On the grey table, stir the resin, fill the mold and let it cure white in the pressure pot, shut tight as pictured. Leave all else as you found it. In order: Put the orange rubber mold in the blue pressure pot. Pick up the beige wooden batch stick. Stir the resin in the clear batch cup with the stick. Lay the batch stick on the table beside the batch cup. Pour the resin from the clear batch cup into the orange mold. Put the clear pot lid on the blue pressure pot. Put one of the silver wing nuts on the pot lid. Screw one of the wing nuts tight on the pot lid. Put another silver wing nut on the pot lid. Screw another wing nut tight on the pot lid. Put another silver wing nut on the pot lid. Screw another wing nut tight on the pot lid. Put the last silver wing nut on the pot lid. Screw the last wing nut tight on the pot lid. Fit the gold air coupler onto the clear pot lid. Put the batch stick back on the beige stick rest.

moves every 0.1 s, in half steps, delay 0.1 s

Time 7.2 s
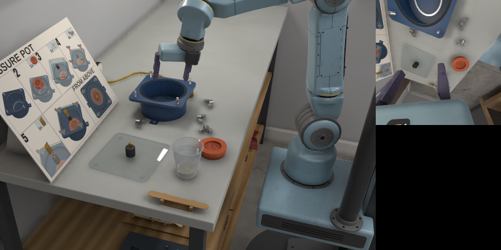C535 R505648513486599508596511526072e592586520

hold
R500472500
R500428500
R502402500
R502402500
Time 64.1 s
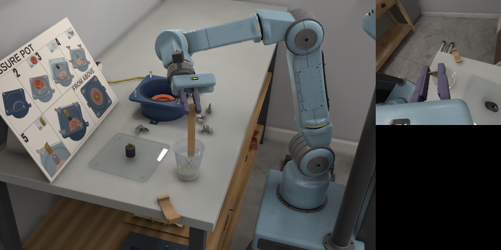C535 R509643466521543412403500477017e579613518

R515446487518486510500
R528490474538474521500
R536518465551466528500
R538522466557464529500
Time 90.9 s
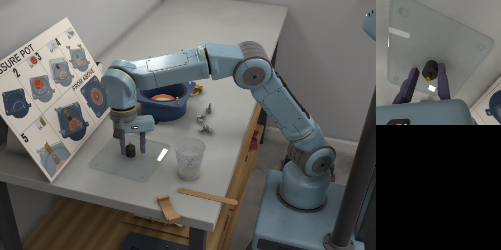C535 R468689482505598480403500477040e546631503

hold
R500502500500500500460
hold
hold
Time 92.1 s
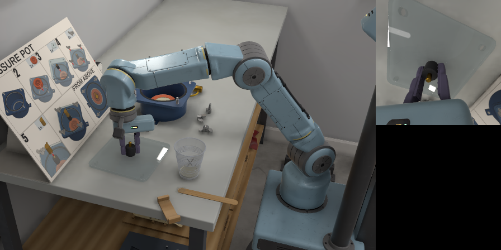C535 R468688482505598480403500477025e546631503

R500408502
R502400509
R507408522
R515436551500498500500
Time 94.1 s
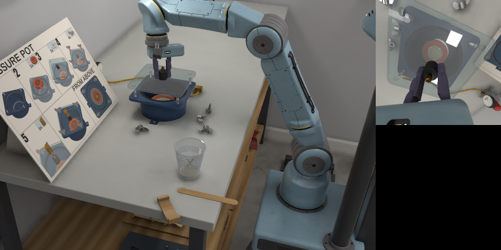C535 R486664545506598480404500471025e560621528

R502508500
R502510500
R502512500500498500500
R502514500
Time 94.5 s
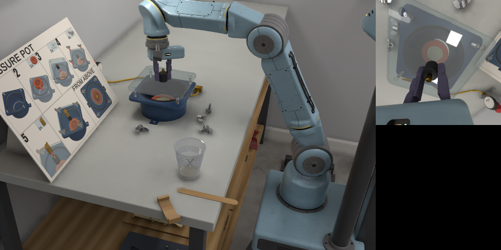C535 R487666545506598480404500471025e560621528

R502516500
R500518500
R500516500
R500514500
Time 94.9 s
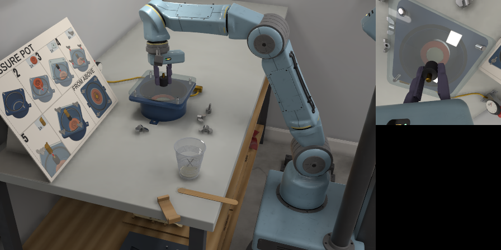C535 R487670545506598480405499470025e561620528

R500508500
R500502500
hold
hold
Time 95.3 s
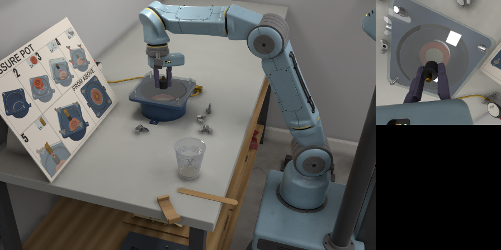C535 R487672545506598480405500470025e561621527

R500502500500500500510
hold
hold
hold
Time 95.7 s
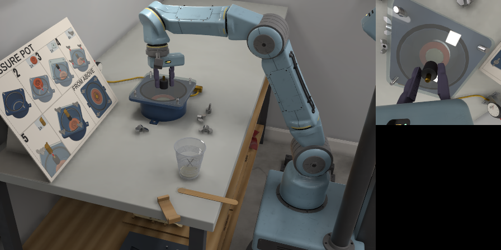C535 R487672545506598480405500470034e561620527

R498490502
R495472505
R495452503502502500500
R502442500506504501500
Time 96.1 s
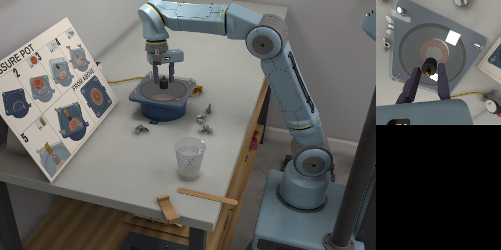C535 R486669545506598480405500470035e560621528

R521454480516510503516
R546488449530522505500
R564508424539528507500
R572516418544532506500
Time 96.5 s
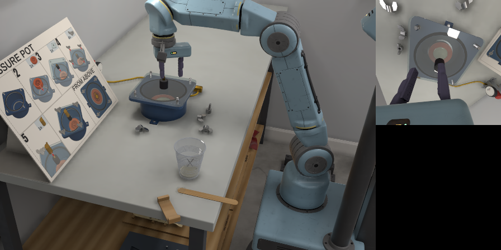C535 R491661540503600492402501478043e568617523

R571516420544532504500
R572518416545532500500
R572524418543532499500
R553546438533524499500
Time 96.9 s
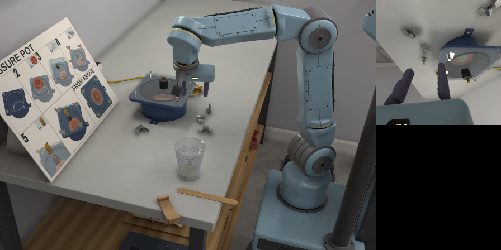C535 R509665520502596529400501505051e587612517

R533566462521516498500
R516572483509508498500
R506564493
R500538500
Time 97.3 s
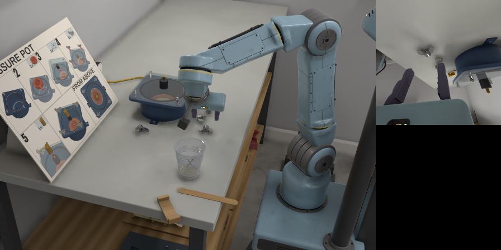C535 R515677513506590542401500515051e588612515

R500512500
R500500500
hold
hold
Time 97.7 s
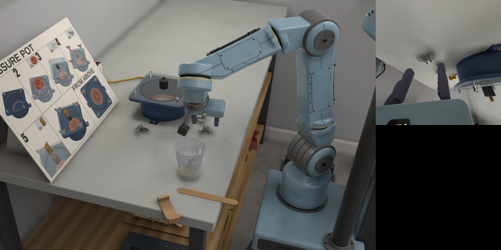C535 R515682513506591542401500515051e587612514

hold
R505512505
R510526510500498500500
R511536513500496500500
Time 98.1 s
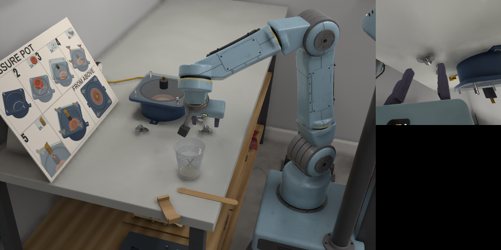C535 R516684514506591542401500515051e587612514

R508536512
R504530509
R503520505
hold
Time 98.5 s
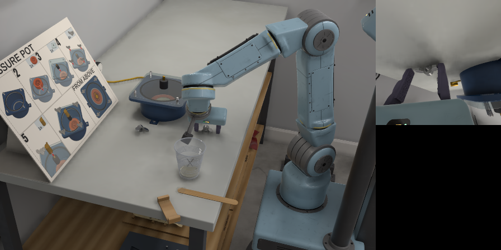C535 R517690516506591542401500513051e587612514

R500504500
R500504500500500500483
hold
hold
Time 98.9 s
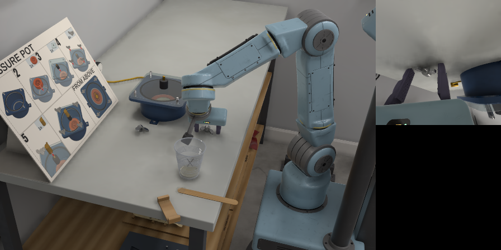C535 R518691516506591542401501513048e587612514

hold
hold
hold
R498504502500500502491
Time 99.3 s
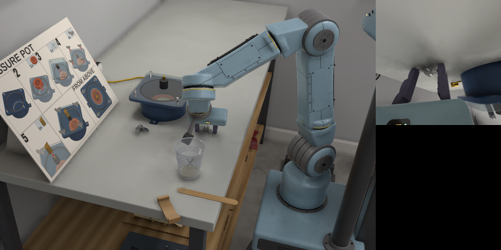C535 R518691516506591542401501513040e587612514

hold
hold
hold
R498504502502498500500
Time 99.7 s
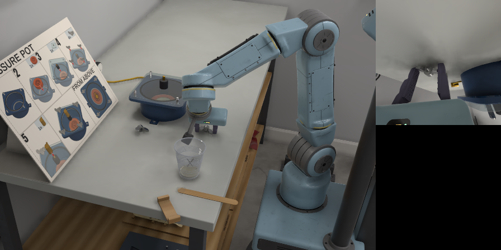C535 R518691516506591541401501514040e587612514

hold
hold
R498478502
R498448502500500502500
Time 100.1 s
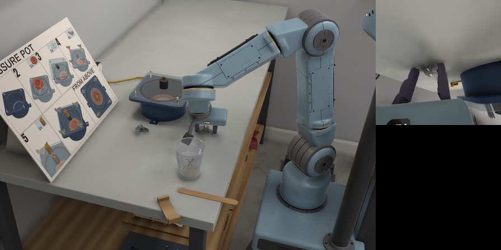C535 R518690516506590542401501513040e587612514

R501420504493502503500
R497410512487504503500
R493432531470510508500
R489464549452516514500
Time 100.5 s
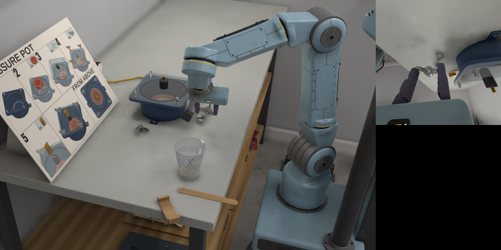C535 R517676517505593537401499514040e592611517

R487482561439520517500
R484486562434520518500
R482486564434520520500
R482486564438520523500
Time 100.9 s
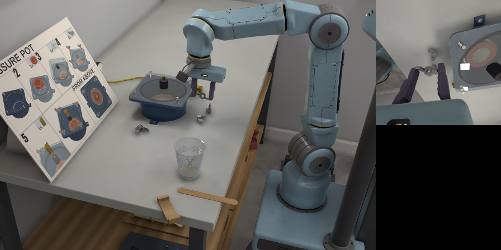C535 R514669530495599490405498530040e597611522

R481486566437520527500
R481484566438520529500
R479480567438520531500
R480480563442520532500
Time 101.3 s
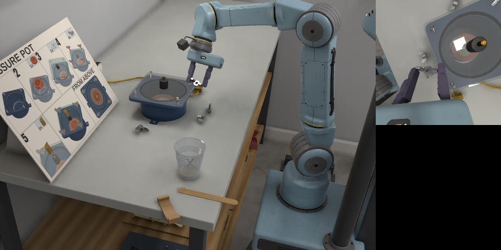C535 R510666545471581448411498546040e592611526

R481480566441520534500e439512527
R482482564444520533500
R487500540465512521500
R497518516
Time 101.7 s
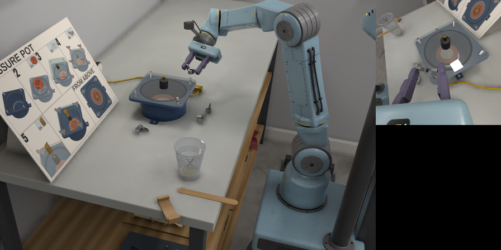C535 R505662559447545428420500559040e580614532

R498516500
hold
R500502498
hold
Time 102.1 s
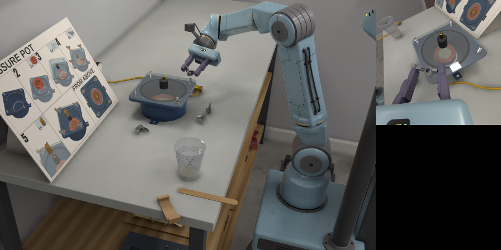C535 R505664559446542427420500560040e577615534

hold
hold
R502506498500500502500
R505510497502500502500
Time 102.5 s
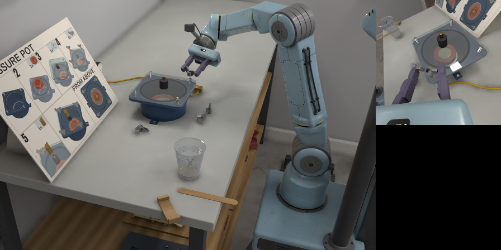C535 R505664559446543427420500560040e577615534

R503512497
R500512498
R500512500
R500510500
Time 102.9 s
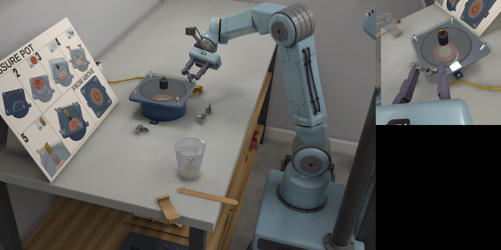C535 R506667559446543428420499560040e577615534

R500506500
hold
hold
R500500500500500500510
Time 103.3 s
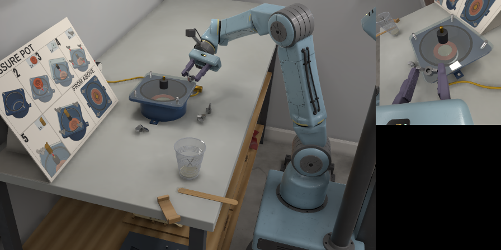C535 R506668559446543428420499560040e576615534

R500500500500500500508
hold
hold
R500488500502498500500
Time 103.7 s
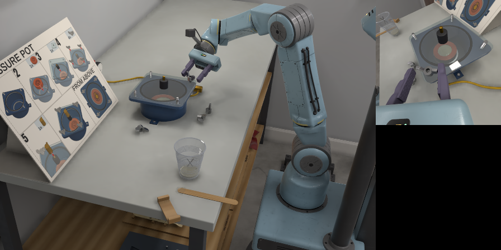C535 R505668559446543428420499560048e576615534

R500470500505496497500
R501462496517490489500
R502468492536480477500
R505478489550472470497
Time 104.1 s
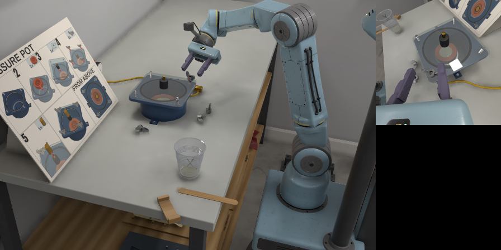C535 R506662558452552429416498555048e578614533

R505490487556470469500
R505498487557470472500
R503502486559470474500
R503508488562468479500
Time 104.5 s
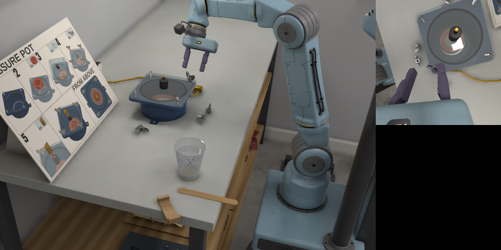C535 R507660556478582447407499536045e579614529

R502514490563468483500
R502516492556472488500
R499516494547478492500
R498512498532486495500
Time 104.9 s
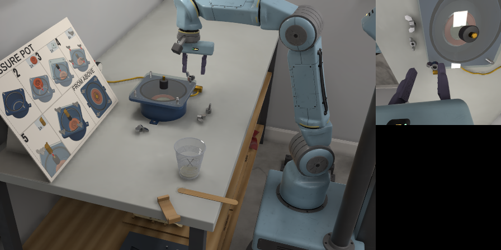C535 R507663554498599490401499511045e581613524

hold
R500502500502498498500
hold
R500500498500500500500
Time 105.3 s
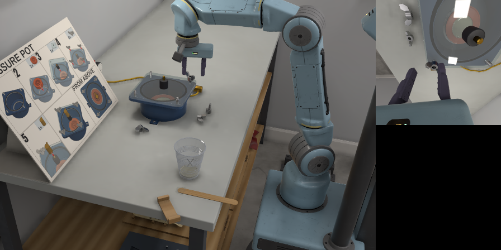C535 R507664554500600500400500507045e582613523

R502506502
R502518511500502500500
R501526513
R502524509
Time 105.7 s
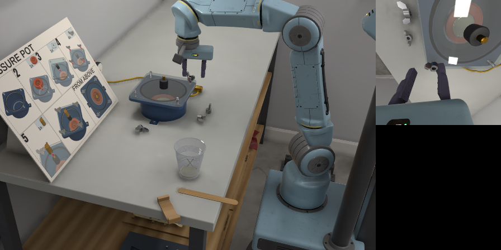C535 R507667555500600500400500507045e582613523

R504518517
R506508538
R513502542
R528500531
